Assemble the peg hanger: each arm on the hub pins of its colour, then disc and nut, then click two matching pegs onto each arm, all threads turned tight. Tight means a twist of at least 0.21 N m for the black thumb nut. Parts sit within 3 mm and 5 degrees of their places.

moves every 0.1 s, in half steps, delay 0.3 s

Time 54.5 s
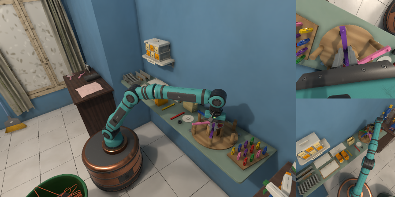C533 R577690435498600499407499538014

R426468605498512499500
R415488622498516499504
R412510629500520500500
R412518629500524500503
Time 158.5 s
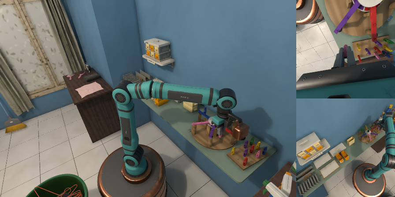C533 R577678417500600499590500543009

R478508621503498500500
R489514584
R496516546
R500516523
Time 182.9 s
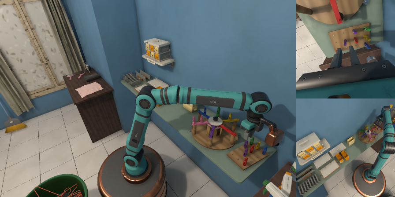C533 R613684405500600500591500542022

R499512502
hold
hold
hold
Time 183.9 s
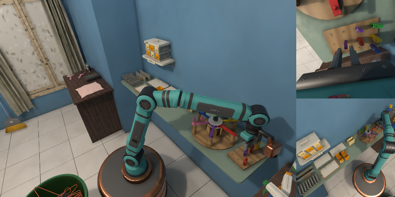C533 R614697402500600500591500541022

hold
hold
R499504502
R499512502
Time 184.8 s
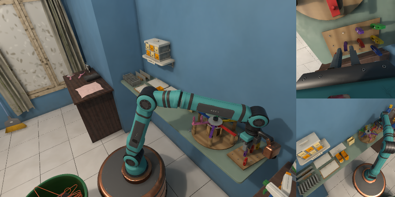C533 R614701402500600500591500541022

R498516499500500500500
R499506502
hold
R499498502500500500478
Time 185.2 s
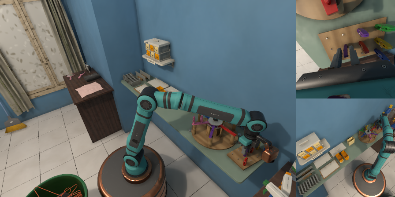C533 R614707402500600500591500541022

hold
hold
hold
hold
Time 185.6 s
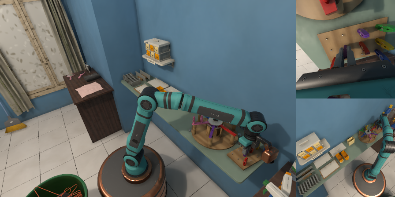C533 R614708402500600500591500541009

hold
R499492502
R499486502
R499474502
R493460505
R477436520
R454416538
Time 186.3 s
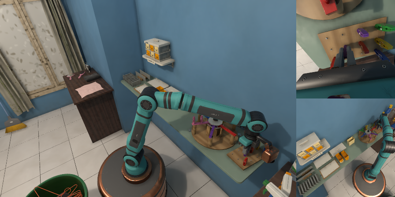C533 R614707402500600500591500541009

R426412564500498500500
R406420581500496500500
R392434593
R387444596500496500500
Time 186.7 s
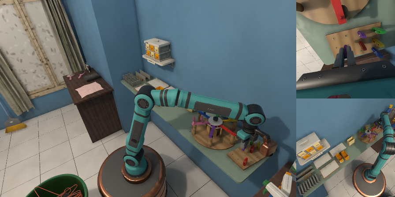C533 R609696406500600500591500541009

R388454595500496500500
R397462589
R418476570
R442488551502498501500
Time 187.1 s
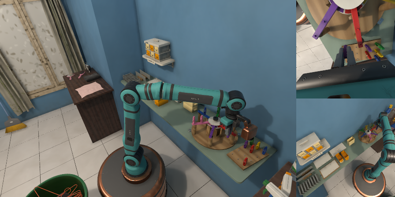C533 R591685422501600500590500543009

R467500528
R483506515
R492504507
hold
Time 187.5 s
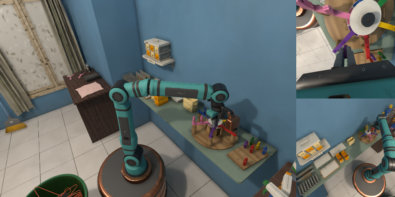C533 R577681434501600500589499545009

hold
hold
hold
hold
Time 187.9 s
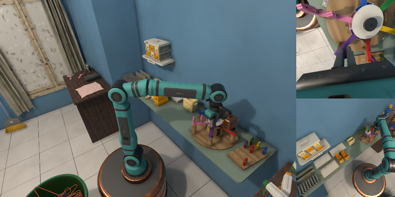C533 R576682435500600500589500545009

R498500499
R497504500
R497508500
R497512500
R498514499
R500516500
R500522500
R499526502
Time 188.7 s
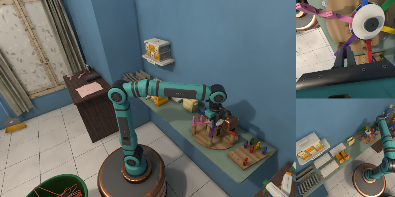C533 R576683435500600500589500545009

R499524502
hold
R499508502
R499498502
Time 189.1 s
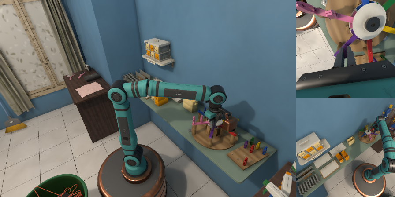C533 R576685435501600500589500545009

R499496502
hold
hold
R497496500500500500510
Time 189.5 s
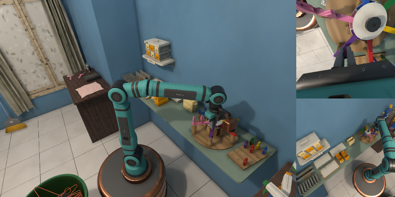C533 R576685435500600500589500545009

hold
hold
R499498502
hold
hold
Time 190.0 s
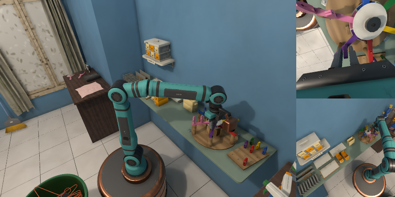C533 R576685435500600500589500545019

R497492500
R498486499
R498474499
R498458499
R498424496
R504398485
R524412450500502500500
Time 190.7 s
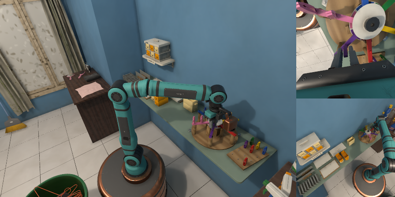C533 R576683435500600500589500545019

R549454414
R583502397
R609526400500502500500
R628536418
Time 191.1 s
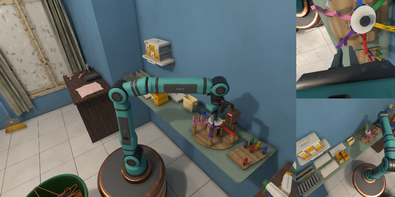C533 R577669432500600500589500545019

R636536432498504499503
R641538452
R640544469500504500500
R616574483
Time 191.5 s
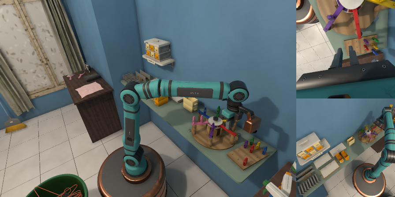C533 R594671415500600500590500544019

R584600491
R545602498
R518580499
R504552501
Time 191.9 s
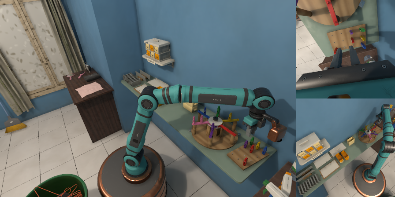C533 R619679408499600500591500542022

R500530500
R499514502
hold
hold
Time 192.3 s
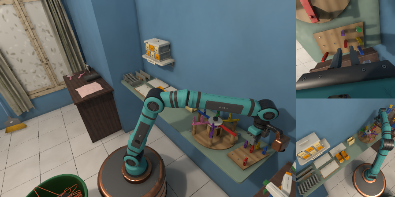C533 R625695407499600500591500542022

hold
R497504500
R497512500
R498528499
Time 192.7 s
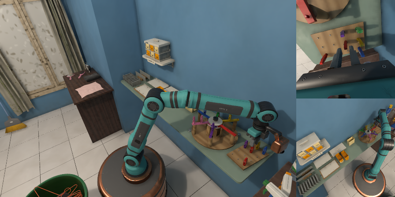C533 R625697407500600500591500542022

R500538500
R500542500
R499538502
R496528502
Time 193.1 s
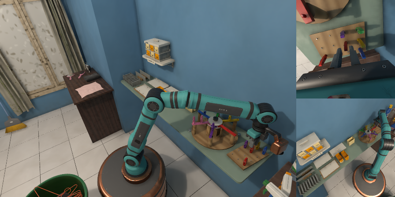C533 R625701407500600500591500542022

R499516502
R499506502
hold
R497500500498502499478
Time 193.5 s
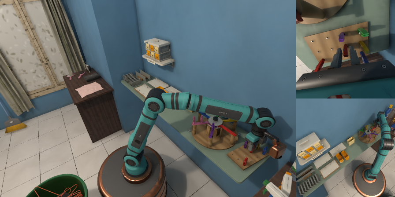C533 R625707407500600500591500542022

R497498500
hold
R499496502500500500500
hold
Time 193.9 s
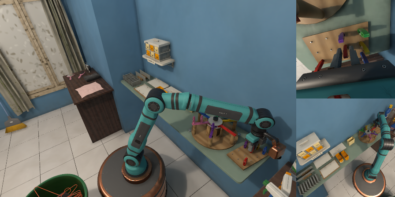C533 R625708407500600500591500541022

hold
hold
hold
R497492500
R497486500
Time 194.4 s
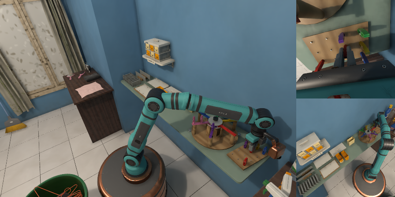C533 R625708407500600500591500541009

R497474500
R499460502
R497426503
R494394508500498500500
R474374526
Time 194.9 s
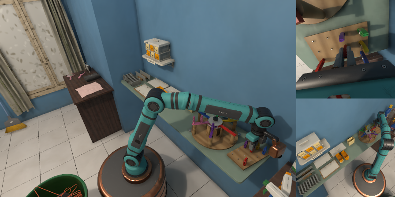C533 R625706407500600500591500541009

R452376546500496500500
R426406576500496500500
R408440595500496500500
R399478604500496500500
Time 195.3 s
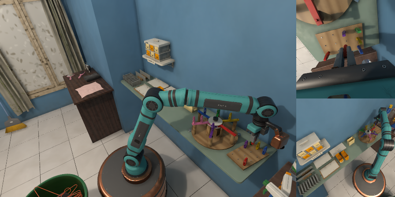C533 R623688409500600500591500542009

R404498597
R423510577500498500500
R447514553
R472514529
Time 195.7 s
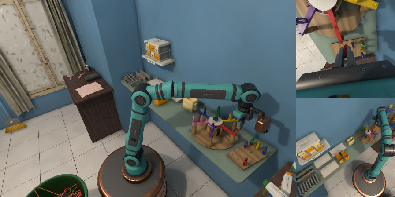C533 R607679425500600499590500544009

R487512513
R493506505
hold
hold
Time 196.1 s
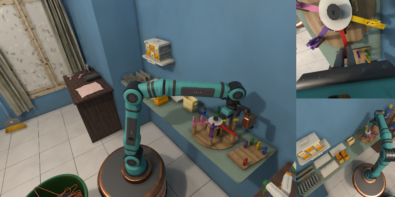C533 R599681434500600499590500544009

hold
R500500500
R500502500
R499508502
R499510502
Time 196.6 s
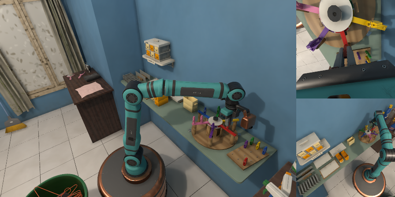C533 R598682435500600499590500545009

R497514500
R497516500
R497522500
R497526500
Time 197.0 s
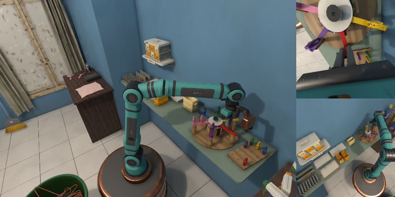C533 R599683435500600499590500545009

hold
hold
R498506499
R498498499
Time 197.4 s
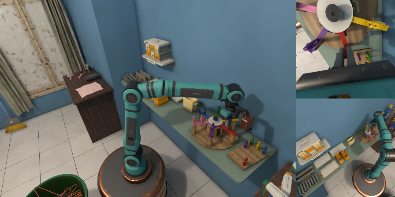C533 R598685435501600499590499545009

R497496500
hold
R497496500
hold
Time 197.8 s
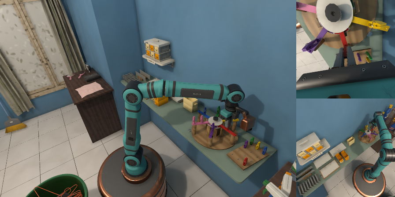C533 R599685435500600499590500545009

hold
hold
hold
R498494499
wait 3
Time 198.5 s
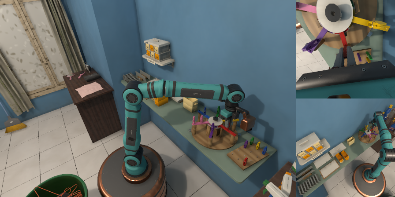C533 R599685435500600499590500545009

R497498500500500500510
hold
hold
hold
hold
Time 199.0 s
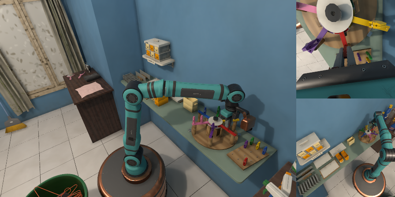C533 R599685435500600499590500545015

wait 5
R497494500
R497488500
R497474500
R497458500
R500426497
R502396488
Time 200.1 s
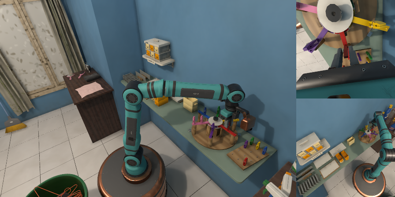C533 R598684435500600499590500545019

R505382458
R509392425
R516434387500502500500
R522478364
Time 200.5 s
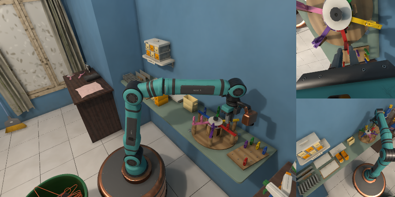C533 R599673434500600499590500544019

R522524354500504500500
R521554358500504500503
R518584376
R515608394500502500500
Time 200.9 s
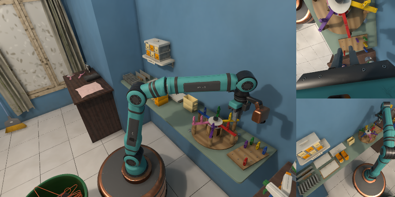C533 R601660418501600500590500544019

R510626423
R506632448499502502500
R503612474
R500584487498502499500
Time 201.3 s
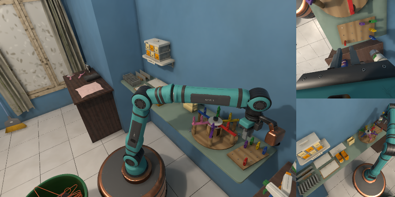C533 R605673395500600500591500542022

R500550497
R497530500
hold
hold
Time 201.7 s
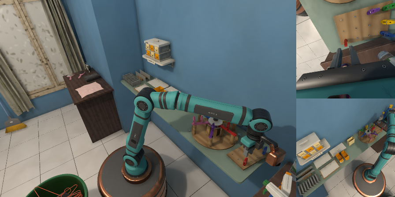C533 R606693388500600500591500542022

hold
hold
hold
hold
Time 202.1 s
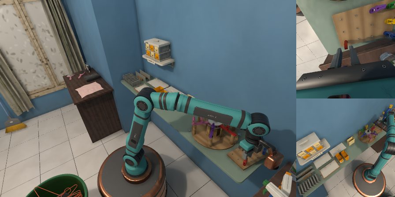C533 R606697388500600500591500541022

R500496503
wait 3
R499504502
R499514502
R499528502
R497538503
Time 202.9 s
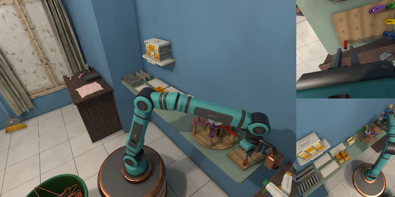C533 R606697388500600500591500541022

R499542502
R497538503
R499528502
R499518502
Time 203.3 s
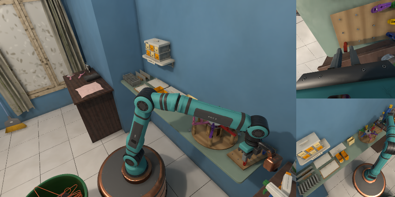C533 R606703388500600500591500541022

hold
hold
hold
R499496502500500500478
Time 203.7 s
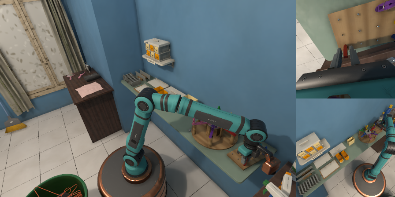C533 R606708388500600500591500541022

hold
hold
hold
hold
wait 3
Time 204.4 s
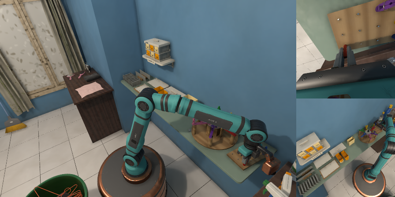C533 R607708388500600500591500541009

R496492502
R496486502
R499472502
R499456504
R498424522
R496396546500498500500
R494388585500496500500
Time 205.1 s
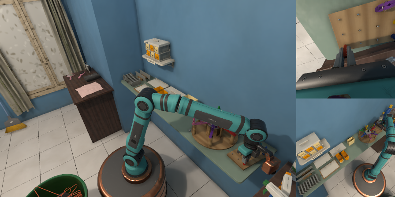C533 R606706388500600500591500541009

R493402617
R493428640500496500500
R491448642500496500500
R493470617500496500500
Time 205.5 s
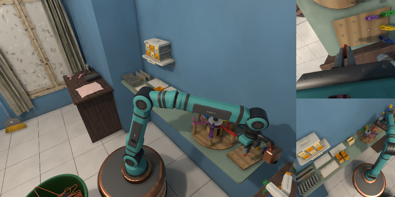C533 R606691394500600500591500542009

R494488585
R496502546
R497508523
R498506509
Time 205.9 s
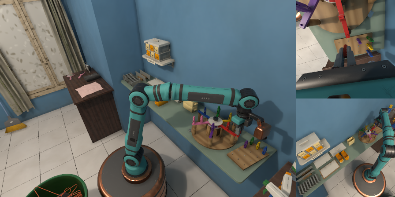C533 R605681418500600499590500544009

hold
hold
hold
hold
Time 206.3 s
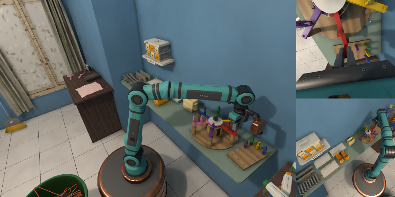C533 R605682424500600500590500545009

hold
R498498499
hold
hold
R497498500
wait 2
R497500500
R497504500
R497508500
R497510500
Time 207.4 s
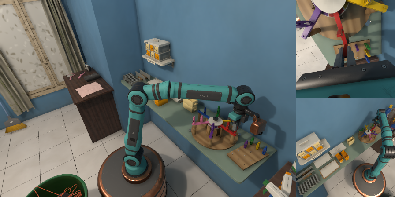C533 R605682424500600500590500545009

R497514500
R498516499
R498522499
R498530499
